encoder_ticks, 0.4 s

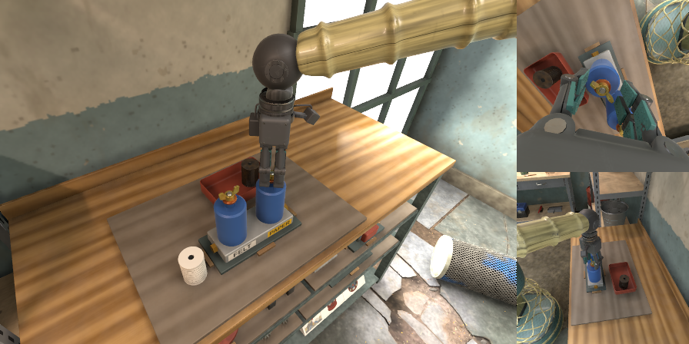R joints 136 18 58 99 -46 -72 -3, 674 73 194, -1 0 -100, -90 43 1, 56. Torso joints 469. Camera 247 271 593, 71 -27 -65, -35 -94 1
3600,2252,2704,3177,1526,1225,2009,56,469

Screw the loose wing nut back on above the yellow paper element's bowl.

3539,2283,2782,3176,1459,1173,1630,16,469
